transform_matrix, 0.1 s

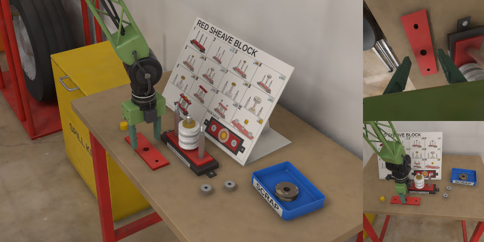R 803 -18 37, 0 0 -100, 98 21 0, 64. Base. Camera 521 -1070 857, 29 77 -57, 94 -34 1
matrix: -0.213 0.977 0.002 0.803 0.977 0.213 0.005 -0.018 0.004 0.003 -1.000 0.037; gripper: 0.064
base: 0.000 0.000 0.000

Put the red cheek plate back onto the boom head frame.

matrix: -0.213 0.977 0.002 0.804 0.977 0.213 0.005 -0.019 0.004 0.003 -1.000 0.032
